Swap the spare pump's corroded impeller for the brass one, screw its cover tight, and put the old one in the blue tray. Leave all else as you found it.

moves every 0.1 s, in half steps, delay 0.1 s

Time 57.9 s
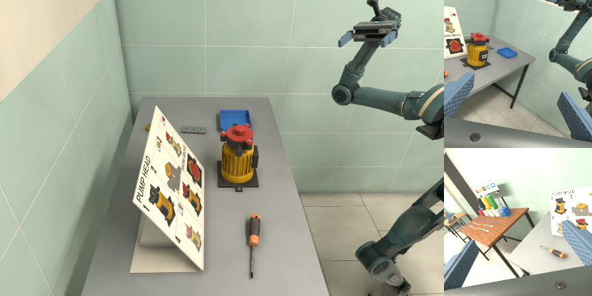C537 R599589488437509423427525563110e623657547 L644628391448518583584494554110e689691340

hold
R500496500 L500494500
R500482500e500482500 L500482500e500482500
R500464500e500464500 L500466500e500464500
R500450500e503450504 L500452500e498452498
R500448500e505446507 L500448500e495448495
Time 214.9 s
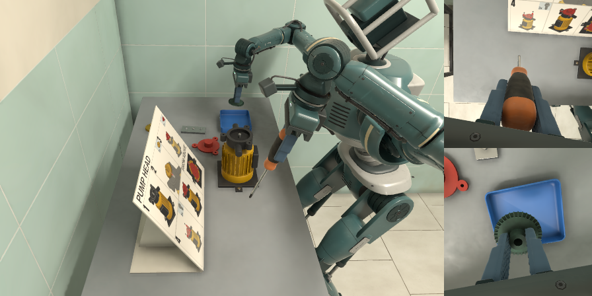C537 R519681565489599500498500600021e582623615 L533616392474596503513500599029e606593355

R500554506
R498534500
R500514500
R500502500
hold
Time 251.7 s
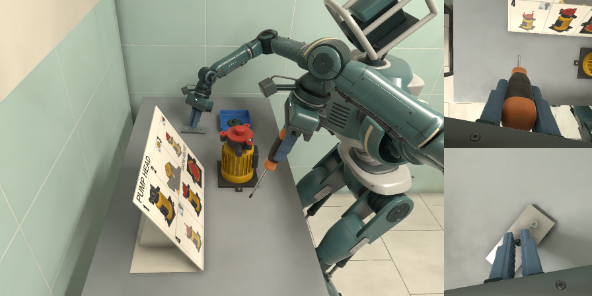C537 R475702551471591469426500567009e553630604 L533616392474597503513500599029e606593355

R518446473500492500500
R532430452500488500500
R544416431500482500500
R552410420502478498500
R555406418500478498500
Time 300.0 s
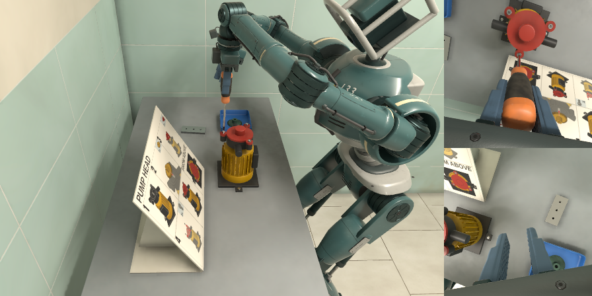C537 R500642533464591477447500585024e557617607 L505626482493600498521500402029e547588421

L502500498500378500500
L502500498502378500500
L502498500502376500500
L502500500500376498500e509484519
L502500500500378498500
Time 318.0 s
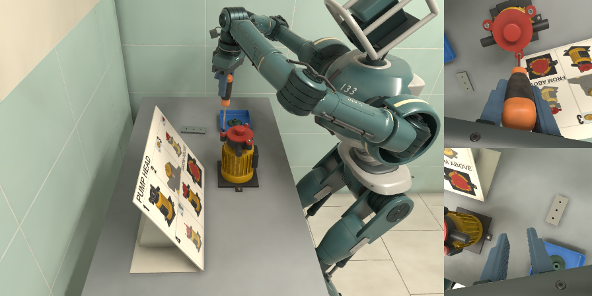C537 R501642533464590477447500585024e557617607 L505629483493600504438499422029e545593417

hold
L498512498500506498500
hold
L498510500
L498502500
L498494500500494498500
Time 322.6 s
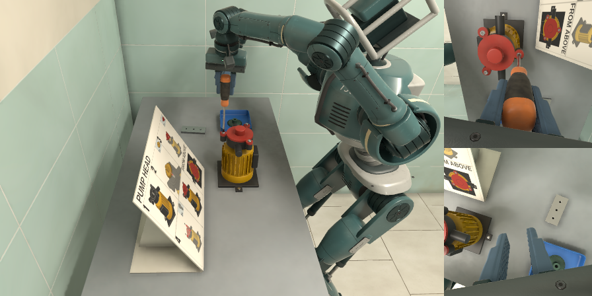C537 R501642533464590477447500585024e557617607 L506628483501600507403499526029e560570427

L500514498500564500500
hold
hold
hold
L500502502498496498500
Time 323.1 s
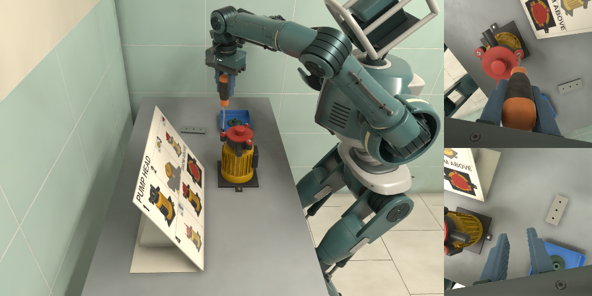C537 R501642533464590477447500585024e557617607 L506628482504600507422499562029e557573426

L500490504498482498500
L511486515500464498500
L524484526502446500500
L535486541500428500500
L544486548500412500500
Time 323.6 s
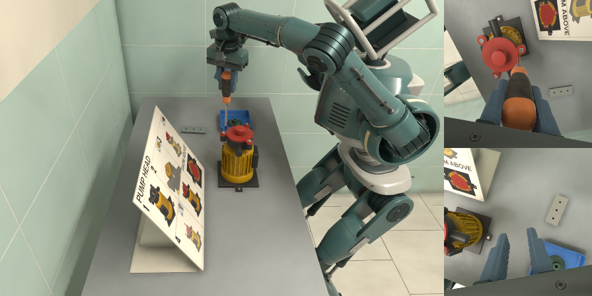C537 R501642533464591477447500585024e557617607 L509626486502600507406500535029e561569430

L555494538500404498500e558452533
L562500523500406498500
L557504512500418500500
L543504509500436500500
L524502506500464498500
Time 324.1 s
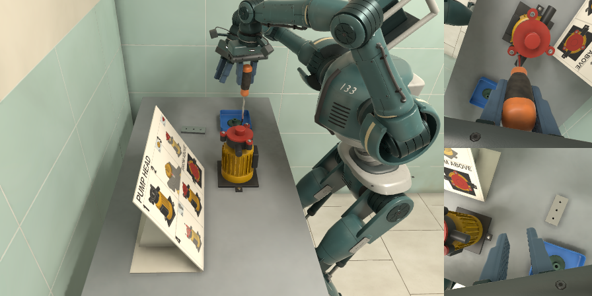C537 R501642533464591477447500585024e557617607 L523625494496600507410499457029e576558436

hold
hold
L500500500
hold
L500504500
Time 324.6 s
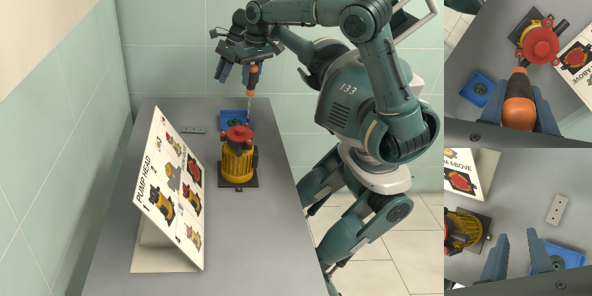C537 R501642533464591477447500585024e557617607 L525625495496600507414500448029e577557437

L498508502
L498514502
L500518500500504500500
L502514500500528500500
L502512500500560500500
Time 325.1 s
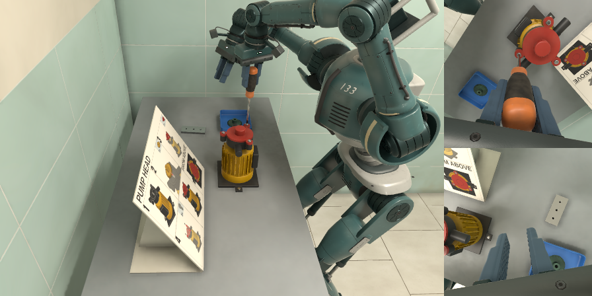C537 R501642533464590477447500585024e557617607 L525627495496600507413500451029e577558437

L500512500500590500500
L502512500500610498500
L502512500500620500500
L502512498498622500500
L502512498498624500500
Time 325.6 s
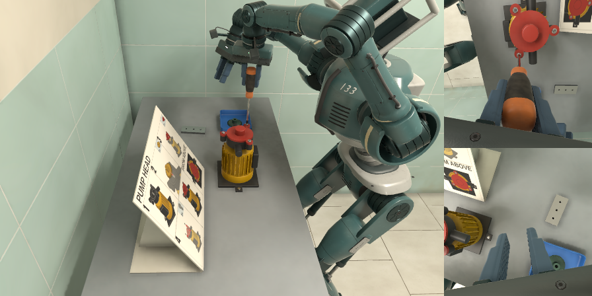C537 R501642533464590477447500585024e557617607 L525627495503600507412499548029e565565429

L500510498498624500500
L500510496500622500500e466536495
L500510496500622500500e472532500
L500512496498622500500e472532502
L498512496498622500500e474530502
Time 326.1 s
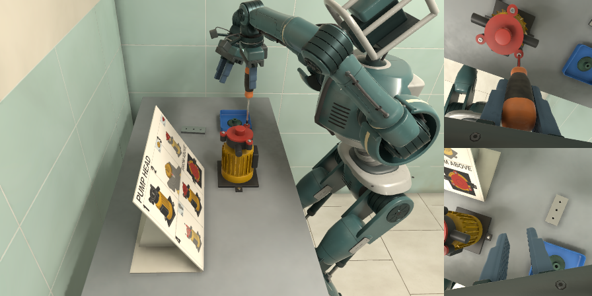C537 R501642533464590478447500585024e557617607 L526628495507600501492500600029e558572428

L498512496498622500500
L498512496498624502500
L496512498498624502500
L496512498498622500500
L494512498498622500500
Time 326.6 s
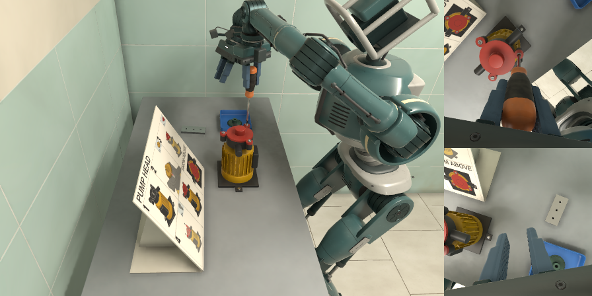C537 R501642533464590477447500585024e557617607 L526628494503600494586501551029e552579428

L496512498500622502500
L496512498500622502500e487520489
L494512500500622500500e487520489
L494512502498622500500
L496512502498622502500
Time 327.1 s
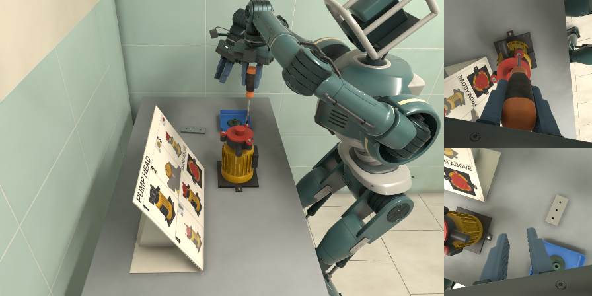C537 R501642533464590477447500585024e557617607 L525628494495600495578500437029e548586426

L498512502500622502500
L496512502500622500500
L496512502500622500500
L498512502500622500500e491522483
L500512502500624502500e497508486
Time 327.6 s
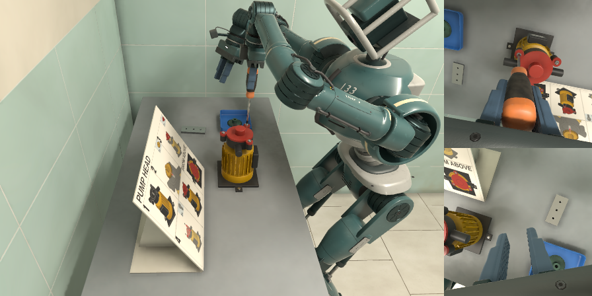C537 R501642533464590477447500585024e557617607 L525628495492600501490500400029e545591424

L500512504500620502500e495512490
L500512502498602500500
L500512502498580500500
L500512500500546500500
L498512500500518500500
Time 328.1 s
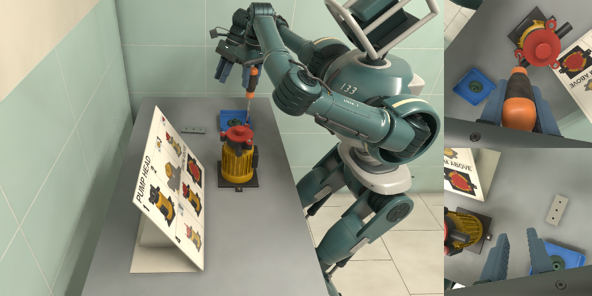C537 R501642533464590477447500585024e557617607 L525628495495600507415500447029e544595422

L498512500
hold
L498510500
L498500500
L498490500498492500500
L498488500500450500500
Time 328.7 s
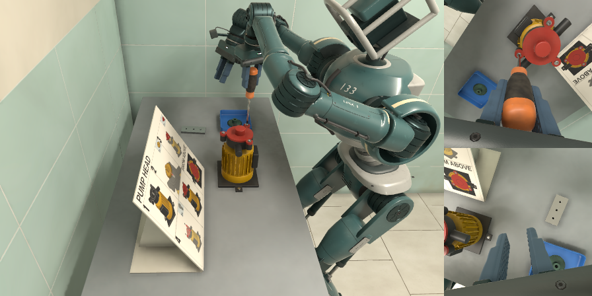C537 R500642533464591477447500585024e557617607 L525627495496600506416500446029e544594422

L500490500500406500500
L500496498500384498500
L498498498500378498500
L500500498500378500500e517468509
L500500498500378500500
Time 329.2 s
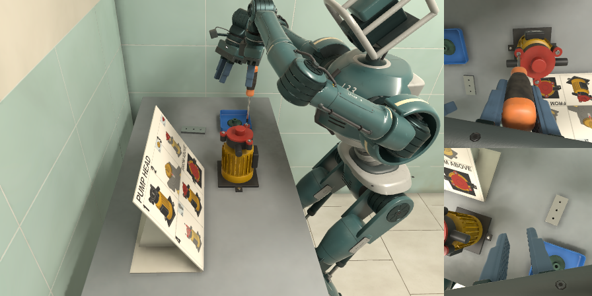C537 R500642533464591477447500585024e557617607 L524626495492600499499499400029e547587424

L500500498502378500500
L500500498502378498500
L502500498502378498500e517472513
L502500498500378500500
L504500500500378500500
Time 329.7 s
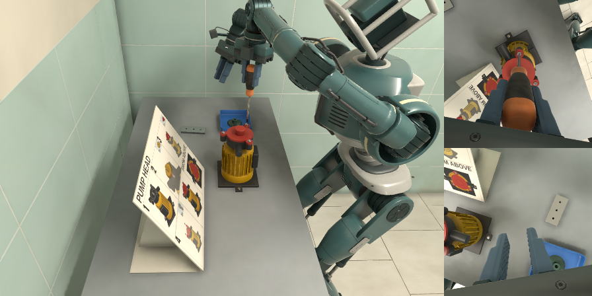C537 R500642533464591477447500585024e557617607 L525626494496600494584500446029e550582427

L502500500500376500500
L502498500500376500500
L502498500500378500500e519476508
L502500500502378500500
L502500502502378500500
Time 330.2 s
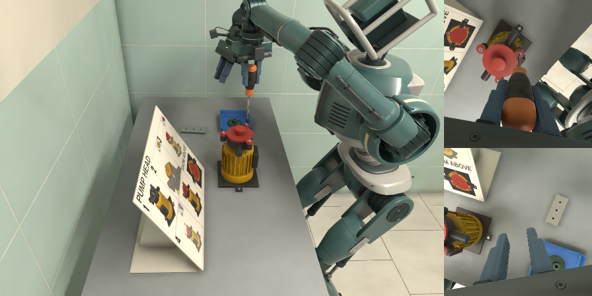C537 R501642533464591477447500585024e557617607 L525626494504600494578500562029e556574430

L502500502500378498500
L502498502500378498500e526474504
L500498502500378500500
L500500502500378500500
L500500502500378498500
